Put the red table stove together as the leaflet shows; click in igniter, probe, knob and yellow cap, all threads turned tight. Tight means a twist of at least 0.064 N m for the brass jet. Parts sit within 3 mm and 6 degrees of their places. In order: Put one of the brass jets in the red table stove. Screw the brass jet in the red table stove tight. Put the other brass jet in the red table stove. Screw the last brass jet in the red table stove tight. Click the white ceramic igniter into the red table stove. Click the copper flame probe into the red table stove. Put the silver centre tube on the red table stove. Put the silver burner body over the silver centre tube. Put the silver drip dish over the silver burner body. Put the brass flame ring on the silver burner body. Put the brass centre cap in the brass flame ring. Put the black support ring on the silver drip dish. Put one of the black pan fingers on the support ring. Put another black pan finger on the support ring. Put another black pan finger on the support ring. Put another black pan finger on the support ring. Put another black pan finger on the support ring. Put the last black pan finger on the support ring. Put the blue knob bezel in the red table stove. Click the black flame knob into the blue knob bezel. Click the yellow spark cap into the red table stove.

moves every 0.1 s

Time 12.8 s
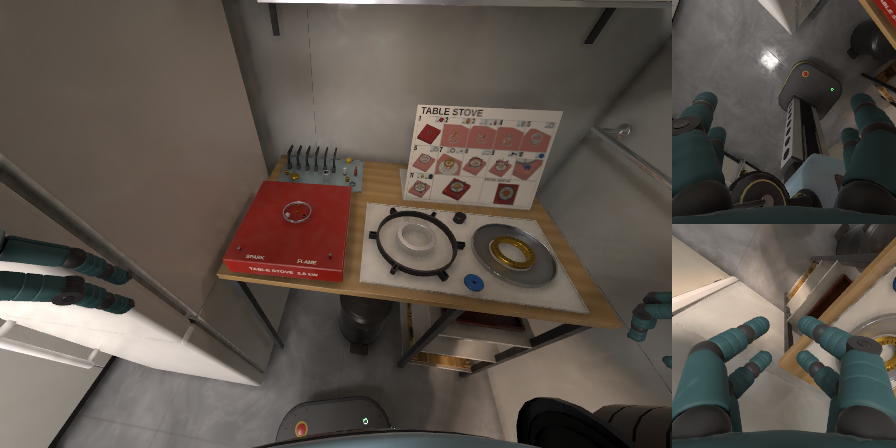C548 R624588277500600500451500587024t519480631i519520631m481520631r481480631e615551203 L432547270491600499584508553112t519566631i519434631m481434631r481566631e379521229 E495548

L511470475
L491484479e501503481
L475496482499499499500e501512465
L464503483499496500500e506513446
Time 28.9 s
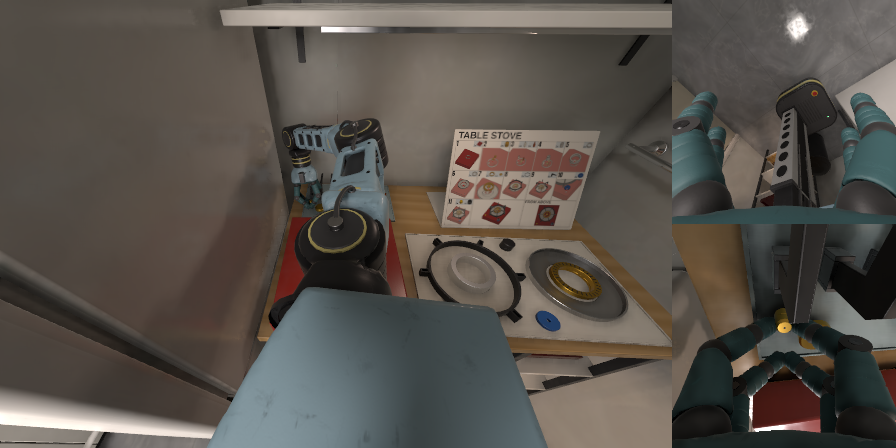C545 R480622405513596474599487502010t519487631i519513631m481506630r481495630e516549359 L461561122504600493425508565112t519566631i519434631m481434631r481566631e531532122 E417545

R530460488i500484493e544494490
R549456481t500510496i500483492m500486493r500514493e559494482
R560454471t500512495i500481491m500485492r500515492
R561452461i500480491m500483491r500517491e570485465
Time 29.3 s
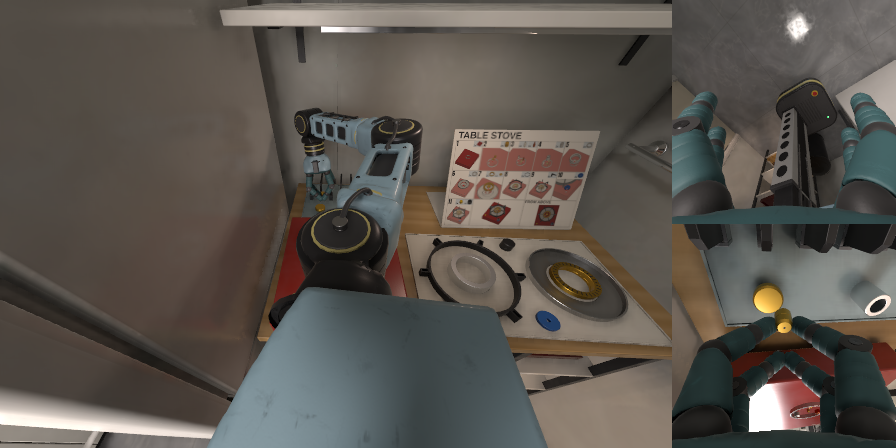C545 R494609399512596475599488501009t519487631i519513631m481506630r481495630e531547355 L461561122504600492425508565112t519566631i519434631m481434631r481566631e530532122 E417545

R544449448e561471462
R523447437e548458462
R500449431e534460467
R485453431e521464474
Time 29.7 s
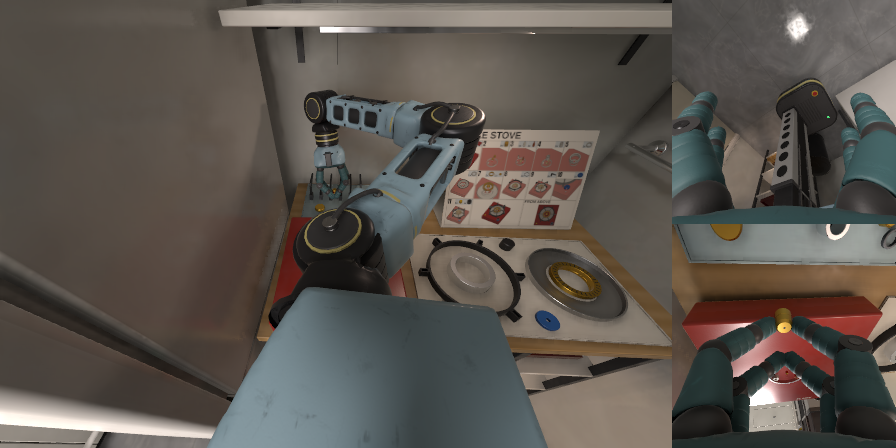C545 R501593382512596476599488501009t519487631i519513631m481506630r481495630e548537343 L461561122503600492425508565112t519566631i519434631m481434631r481566631e530532122 E417545

R478462439e511470481
R479471450
R485482467
R491491482
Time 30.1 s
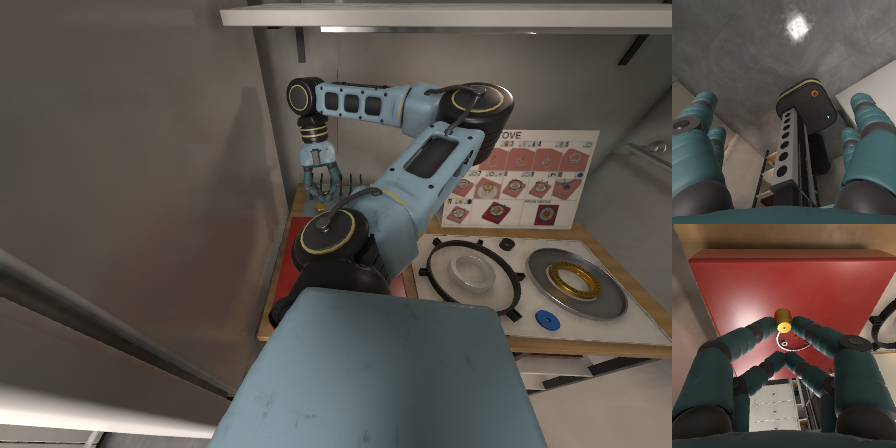C545 R495584367513596476599487502009t519487631i519513631m481506630r481495630e551530338 L461561122503600493425507565112t519566631i519434631m481434631r481566631e530532122 E417545

hold
hold
hold
hold
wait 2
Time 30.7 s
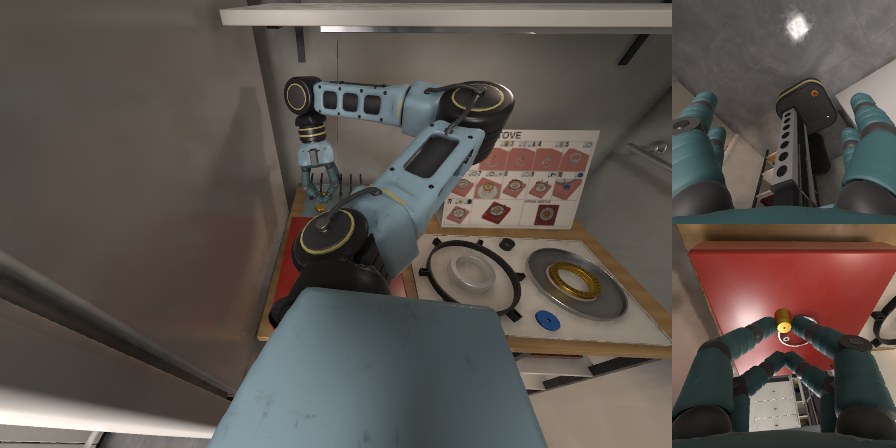C545 R494584366513596474599487502009t519487631i519513631m481506630r481495630e551529338 L461560122503600493425507565112t519566631i519434631m481434631r481566631e530532122 E417545

R499500500
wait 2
R498500500
B500500499
R497500500 B500500498
R496500499500499500500 B500500496
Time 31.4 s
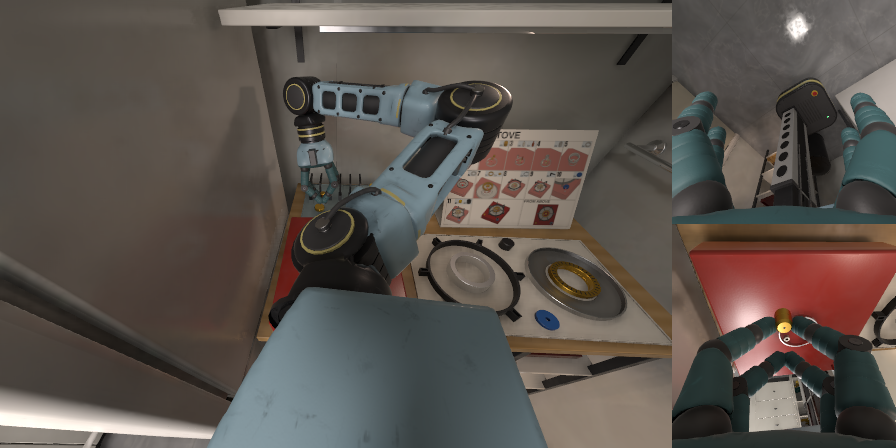C545 R494584366513596474599487502009t519487631i519513631m481506630r481495630e550529339 L461560122503600493425507565112t519566631i519434631m481434631r481566631e530532122 E417545

R494500499 B500500495
R492499499500498500500 B500501494
R490499499500498500500 B500501493
R489499498500498500500 B499501491
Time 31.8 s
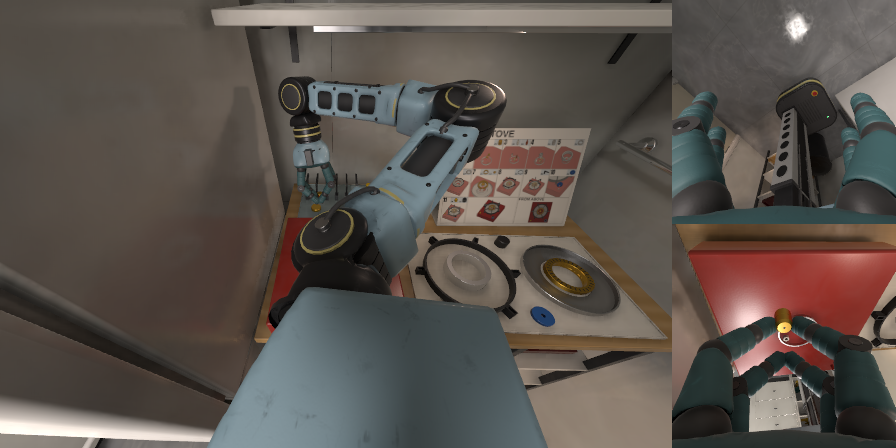C545 R491584366513596475599487503009t519487631i519513631m481506630r481495630e549529340 L461560122503600493425507565112t519566631i519434631m481434631r481566631e531532122 E417545

R487500498500497500500 B499500490
R487500498 B500501489
R485500498500497500500 B500501488
R483500498500497500500 B500501487
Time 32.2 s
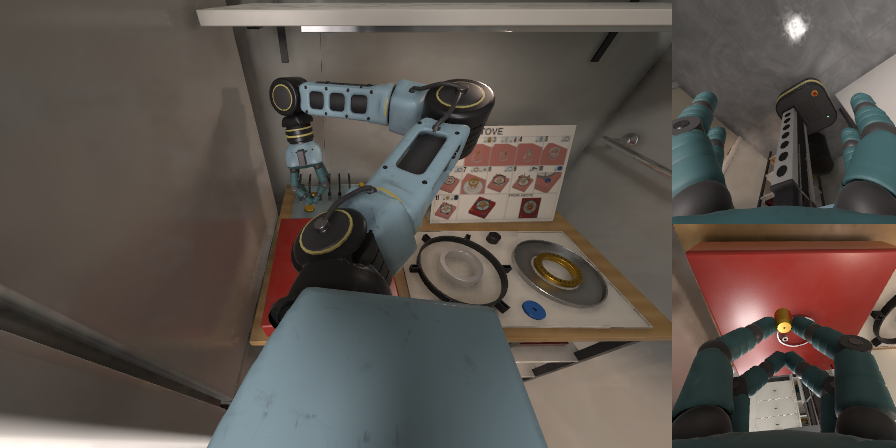C545 R487584365514596475599487506009t519487631i519513631m481506630r481495630e546530342 L461560122503600493425507565112t519566631i519434631m481434631r481566631e531532122 E417545

R481500497500496500500 B499501486
R480500497500496501500 B499501485
R479500496500496501500 B499501484
R478499496500495500500 B500501483
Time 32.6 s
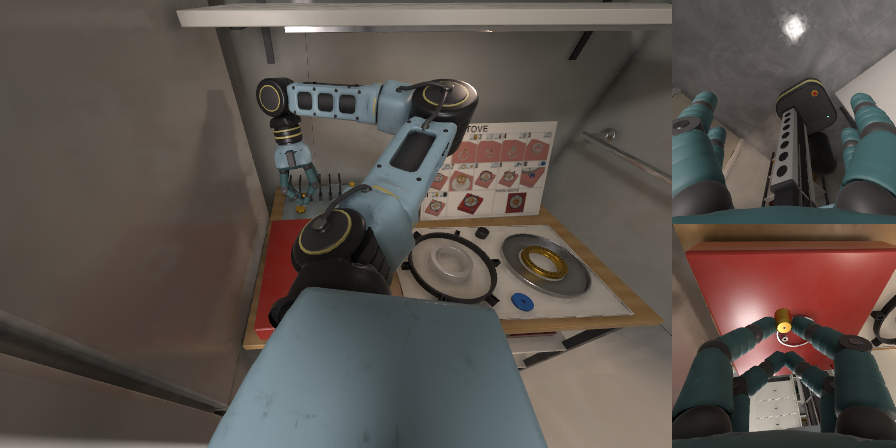C545 R481584365515596475599488511009t519487631i519513631m481506630r481495630e542530346 L461560122503600493425507565112t519566631i519434631m481434631r481566631e531532122 E417545

R477500495500495500500 B500501482
R475500495500495500500 B500501481
R475500494500495500500 B499501481
R474500493500495500500 B499501480
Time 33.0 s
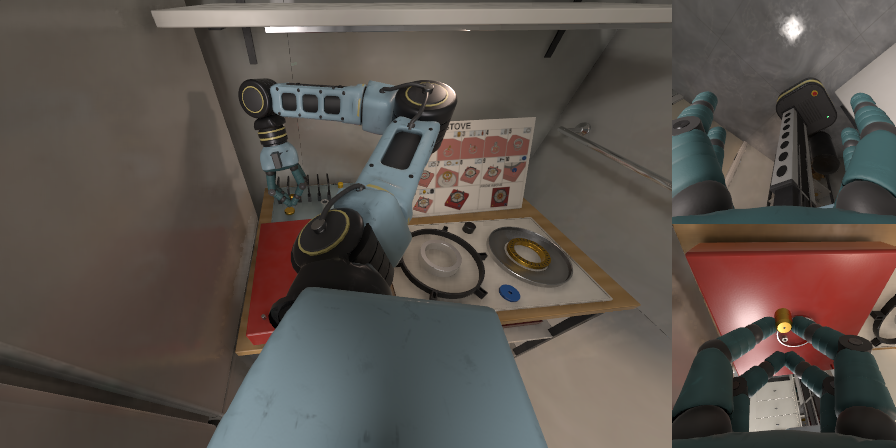C545 R474584363517596476598487516009t519487631i519513631m481506630r481495630e536532350 L461560122504600493425508565112t519566631i519434631m481434631r481566631e531532122 E417545

R474499493500494500500 B499502479
R473500492500494501500 B499502478
R471500491500494501500 B499502477
R471500490500494501500 B500501477
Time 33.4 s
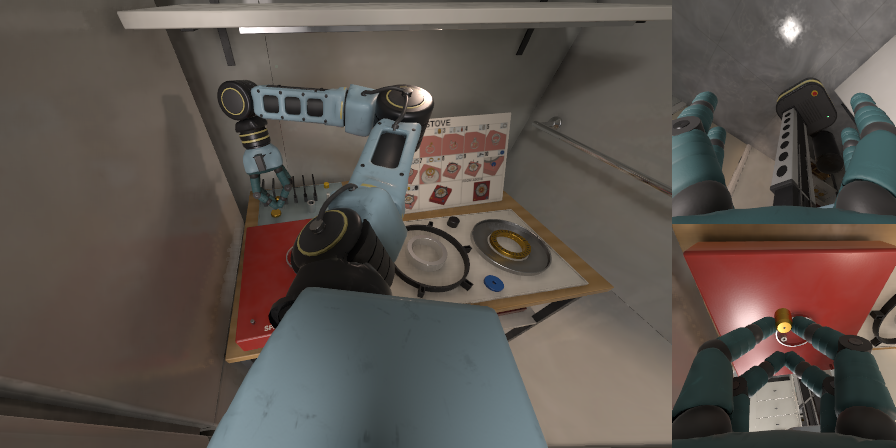C545 R465584361518596477597487522009t519487631i519513631m481506630r481495630e529534354 L461560122503600493425507565112t519566631i519434631m481434631r481566631e531532123 E417545

R470500490500494500500 B500501477
R470500490500494500500 B499501476
R469500489500493500500 B499502475
R470499488500493500500 B499502475
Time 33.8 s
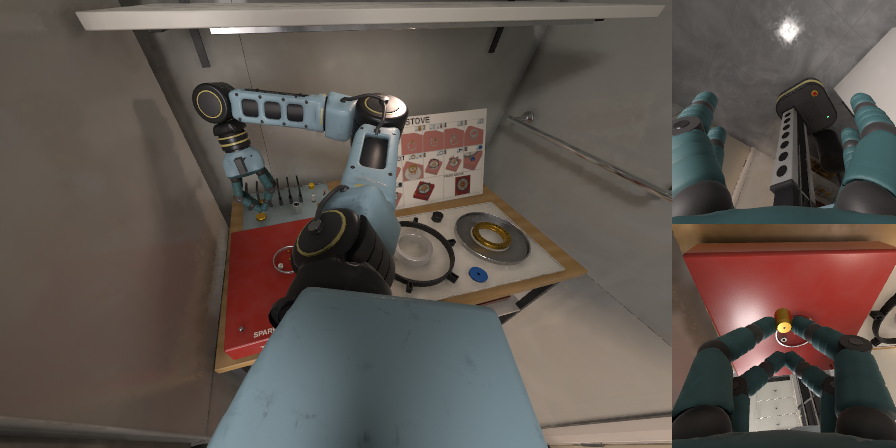C545 R456584358520596479595487529009t519487631i519513631m481506630r481495630e520538357 L461560122504600493425508565112t519566631i519434631m481434631r481566631e531532122 E417545

R469499487500493501500 B499502475
R469500486500493501500 B499502475
R470500486500493501500 B500502475
R470500485500493500500 B500502474
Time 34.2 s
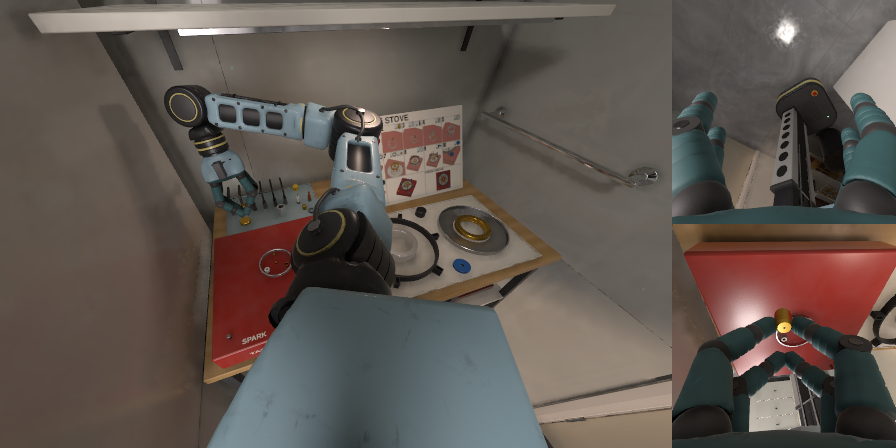C545 R446584354521596480592488536009t519487631i519513631m481506630r481495630e510544360 L461560122504600493425507565112t519566631i519434631m481434631r481566631e531532122 E417545

R470500484500493500500 B499501474
R470500483500493500500e463518500 B499501474
R471500483500493501500e464514499 B499502475
R471500483500493501500e466509497 B499502475
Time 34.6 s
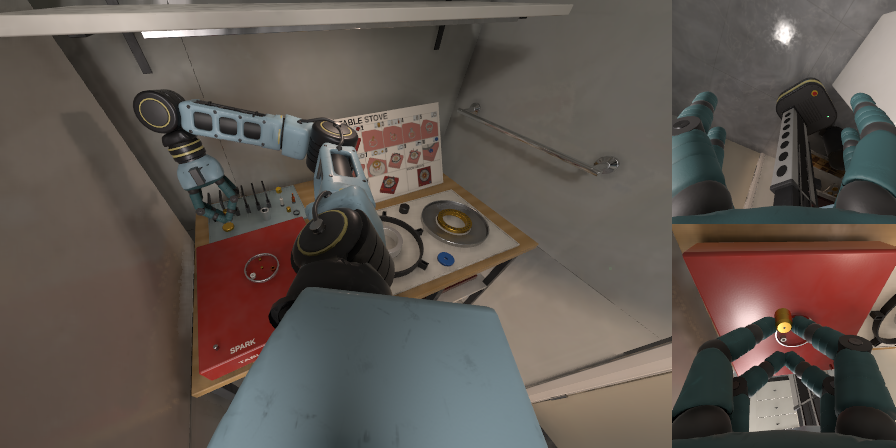C545 R437584349522596481589488543009t519487631i519513631m481506630r481495630e499550360 L461561122504600493425508565112t519566631i519434631m481434631r481566631e532532122 E417545

R471499482500493501500e467504496 B499502475
R472499482501493500500e469500494 B499502475
R473499482501494500500e469497494 B499502475
R474499481501494500500e471495494 B499501475
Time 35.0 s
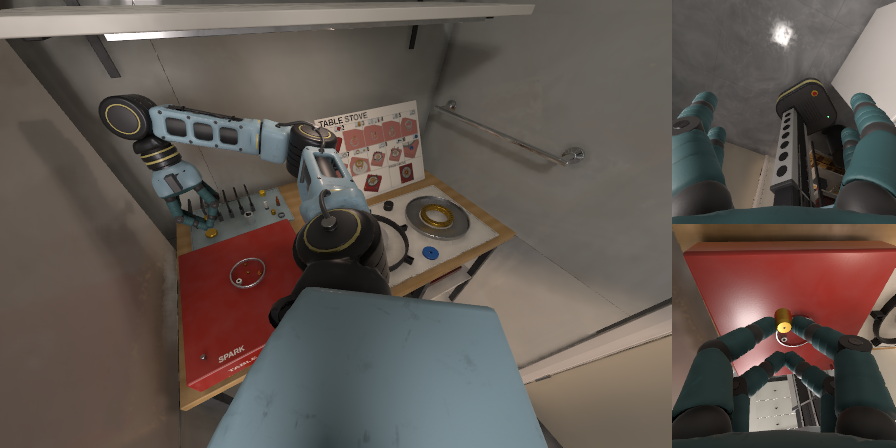C545 R428585344524596483586487549009t519487631i519513631m481506630r481495630e489551359 L461561122504600493425508565112t519566631i519434631m481434631r481566631e532532123 E417545

R474499481500494501500e472493493 B500501476
R475499482500493501500e473493493 B500501477
R476499482500493501500 B499502477
R477499481500494500500 B499502477
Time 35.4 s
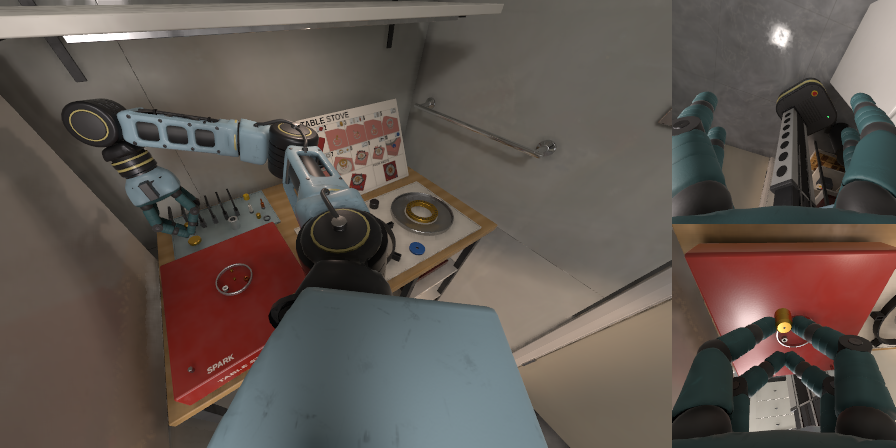C545 R420584338525596485582487556009t519487631i519513631m481506630r481495630e481549356 L461561122504600493425508565112t519566631i519434631m481434631r481566631e532532122 E417545

R479499481500494500500 B499502478
R480499481500494500500 B499501479
R480500482500495501500 B499501480
R481499483500495501500 B500501481
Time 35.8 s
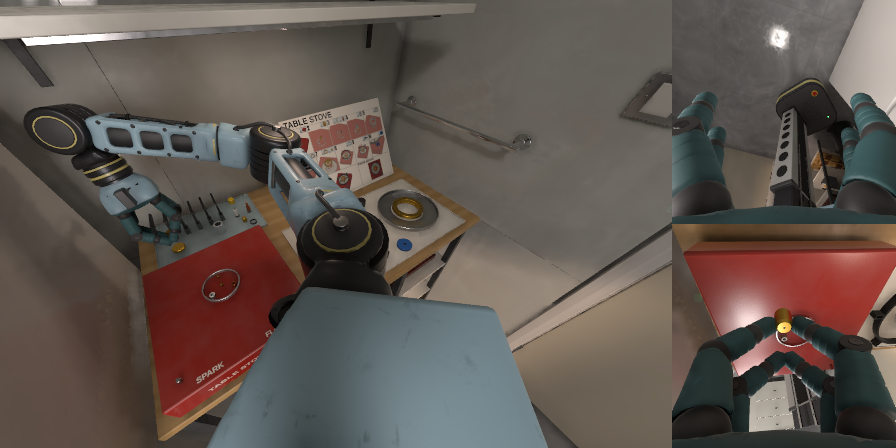C545 R413584333526596487579487560009t519487631i519513631m481506630r481495630e473549353 L461561122504600493425508565112t519566631i519434631m481434631r481566631e532532122 E417545

R482499483500495501500 B500501482
R483499483500495500500e480496489 B500501482
R485500484500495500500 B499501483
R486500485500496500500 B499501484
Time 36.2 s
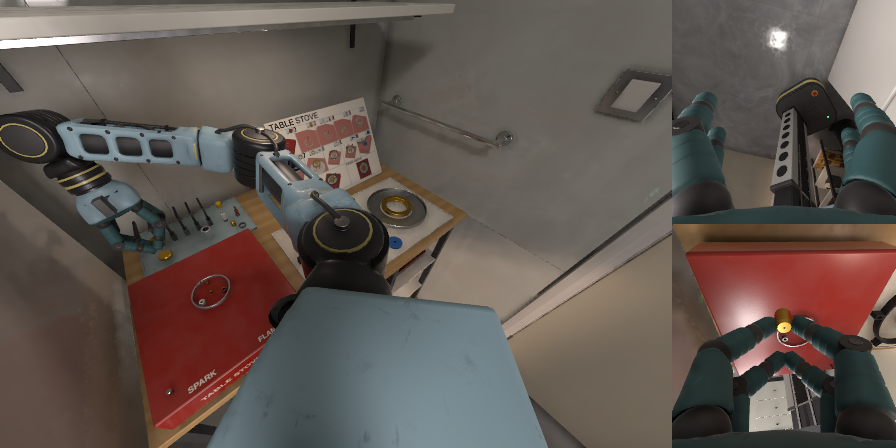C545 R408585328527596488575487565009t519487631i519513631m481506630r481495630e467549349 L461561122504600493425508565112t519566631i519434631m481434631r481566631e532532123 E417545

R487499486500496501500 B499501485
R488499487500496501500 B500501486
R489499487500496501500 B500501487
R490500488 B500501489
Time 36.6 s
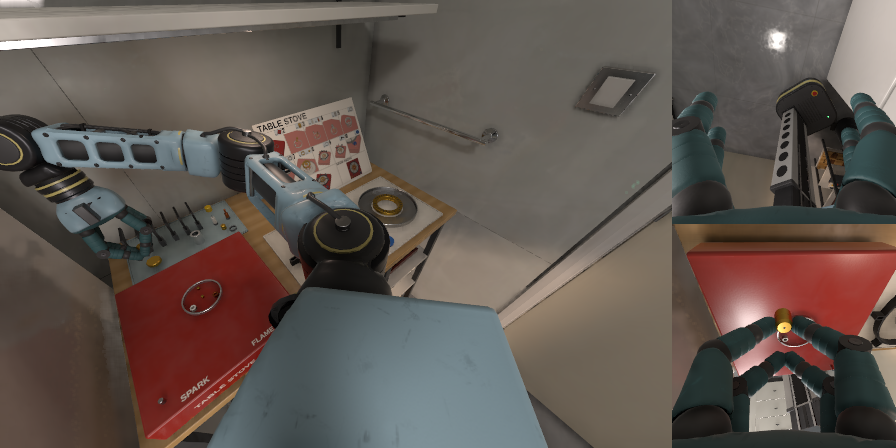C545 R404585324527596489572488568009t519487631i519513631m481506630r481495630e462548346 L461561122504600493425508565112t519566631i519434631m481434631r481566631e532532122 E417545

R491499489500497500500 B499501490
R493499490 B499501491
R494499491500498500500 B500501492
R494500493500498501500 B500500493
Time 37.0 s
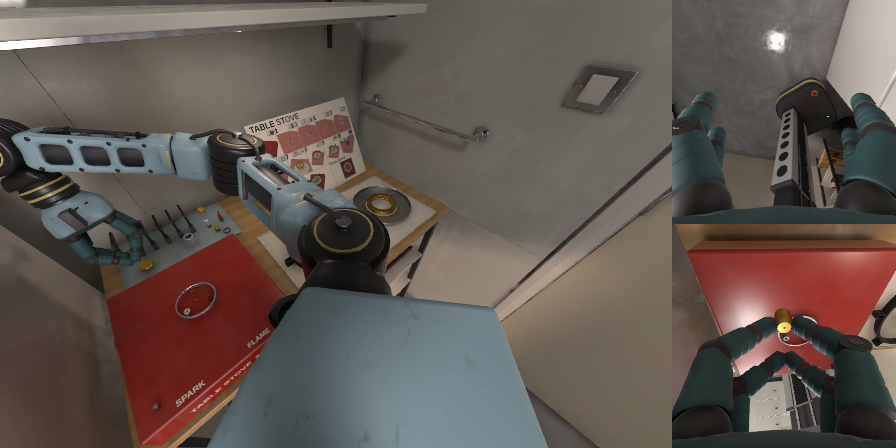C545 R401584321527596490571487569009t519487631i519513631m481506630r481495630e459548343 L461561122504600493425507565112t519566631i519434631m481434631r481566631e531532123 E417545

R495500494 B500500494
R496500495500498500500 B500500495
B500501497
R499499497 B500500498
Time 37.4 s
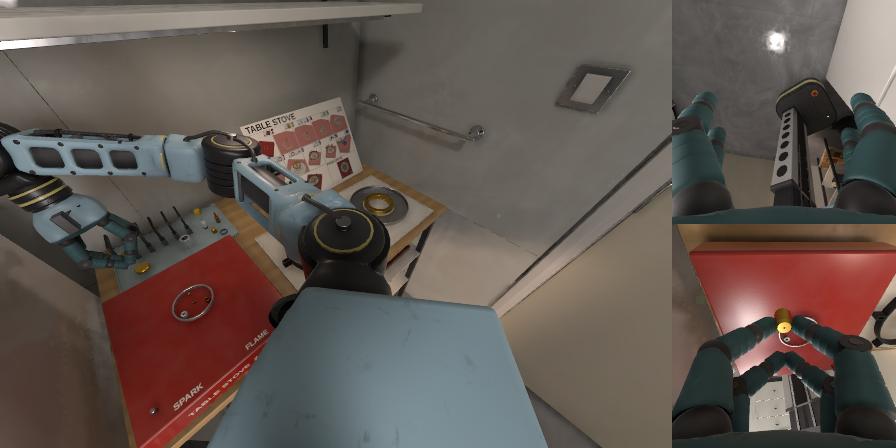C545 R400585319527596490570488571009t519487631i519513631m481506630r481495630e458548342 L461561122504600493425508565112t519566631i519434631m481434631r481566631e531532122 E417545

hold
hold
hold
hold
hold
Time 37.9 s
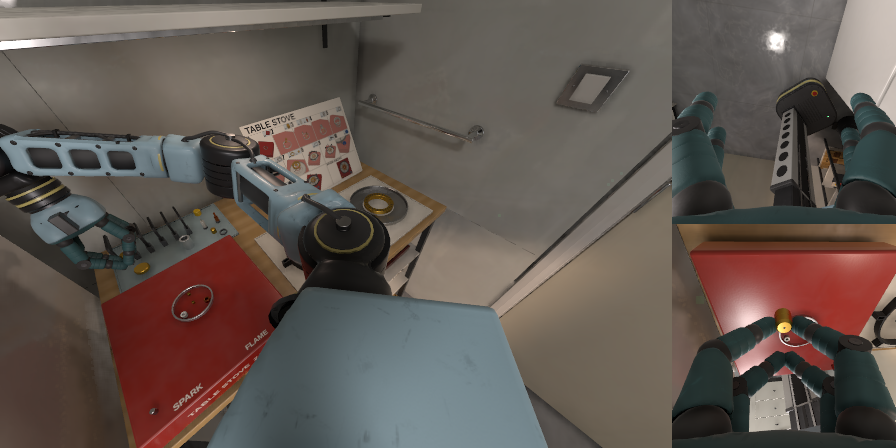C545 R399585319527596490569487571009t519487631i519513631m481506630r481495630e457548341 L461561122504600493425508565112t519566631i519434631m481434631r481566631e531532122 E417545

E508501
E532502
Ri500480490m500484491 E564504
E593506
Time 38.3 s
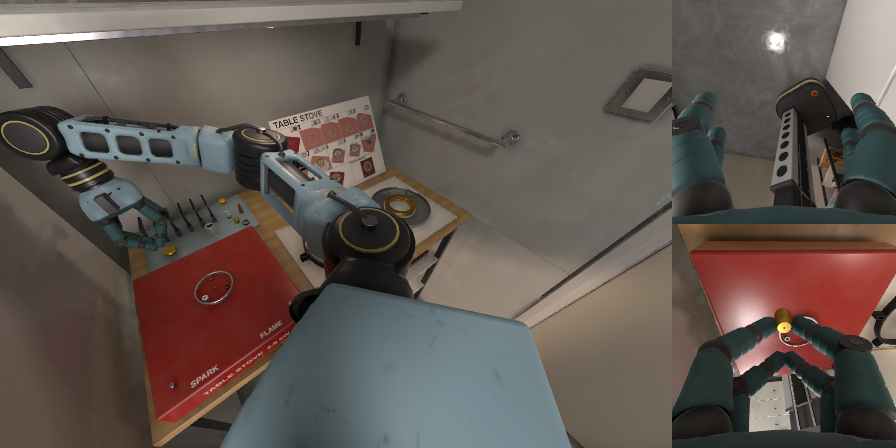C546 R414584334525596486579487559009t519487631i519513631m481506630r481495630e475548347 L445561130502600492435508576112t519566631i519434631m481434631r481566631e514532119 E426546

E606507
E599506
Rm500485491r500516491 E572504
Rr500515491
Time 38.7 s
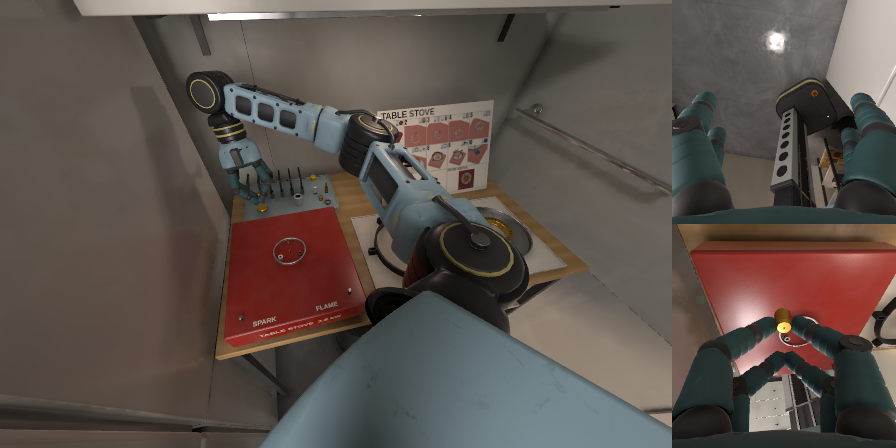C547 R459584360518596478596487525009t519487631i519513631m481506630r481495630e520547349 L410561159499600492469508595112t519566631i519434631m481434631r481566631e470531124 E448547

Rm500486491r500514491
hold
Rr500513491
Rm500487492
Rr500512492
Rm500488492
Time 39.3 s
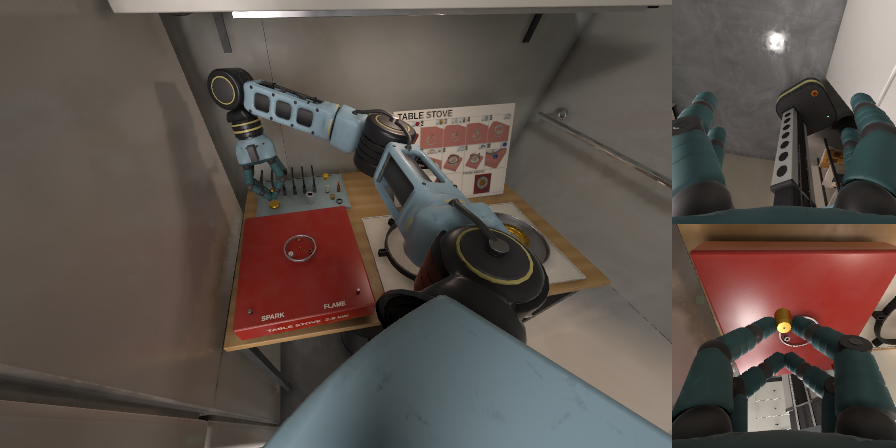C547 R463584361518596477597487521009t519487631i519513631m481506628r481495628e524547349 L407560163499600492472508596112t519566631i519434631m481434631r481566631e466531125 E450547

R506503495500490500500m500488493r500513493e504496500
R513509487500474500500m500487493e513490502 Le499500500
R519514481500459500500r500514493e519483502
R523516479500450500500m500486493e521480502
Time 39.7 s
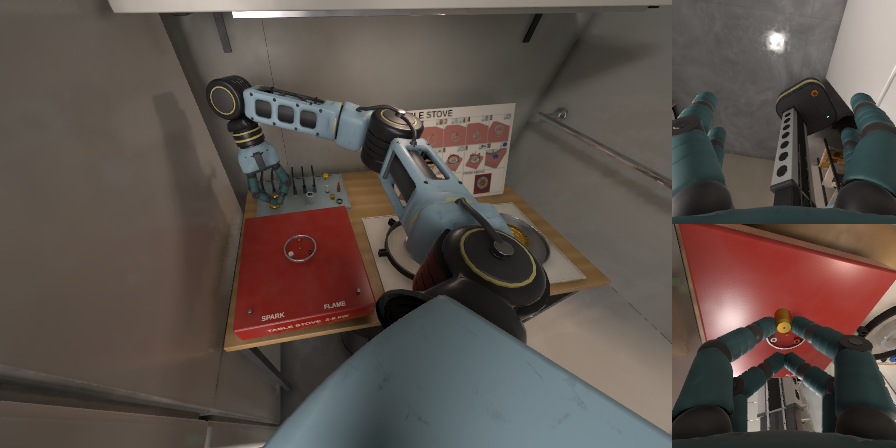C547 R467587358523596483587487547009t519487631i519513631m481506628r481495628e527545349 L407561163499600492472508596112t519566631i519434631m481434631r481566631e466531125 E450547

R523517480500446500500r500515493e521483501
R523517481499444500500e519491501
R521516483499443500500m500485493e519499501
R520515485499443499500m500486493r500514493e520503501
